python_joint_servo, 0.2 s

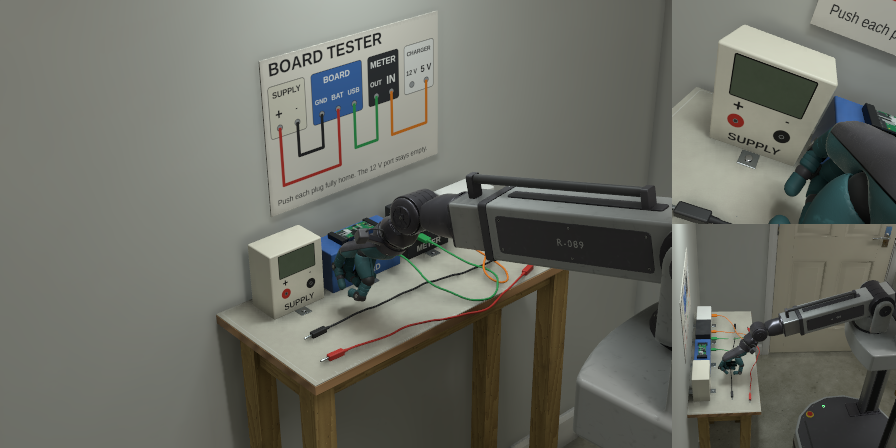R joints -5 78 48 7 -39 20, 684 102 51, 4 32 -94, 98 -21 -3, 5, tips 18 31 104, 18 65 105, 7 36 87, -8 31 78, -18 32 71. Torso joints 699. Base. Camera -550 1185 1041, 67 -58 -46, -67 -74 -4
arm.servo_j([-0.089, 1.361, 0.048, 0.124, -0.678, 0.348])
arm.gripper.move(0.005)
arm.move_thumb(0.018, 0.031, 0.104)
arm.move_index(0.018, 0.065, 0.105)
arm.move_middle(0.007, 0.036, 0.087)
arm.move_ring(-0.008, 0.031, 0.078)
arm.move_little(-0.018, 0.032, 0.071)
torso.move(0.699)
base.move(0.000, 0.000, 0.000)

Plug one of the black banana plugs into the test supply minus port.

arm.servo_j([-0.129, 1.339, 0.061, 0.218, -0.674, 0.213])
arm.move_thumb(0.018, 0.030, 0.104)
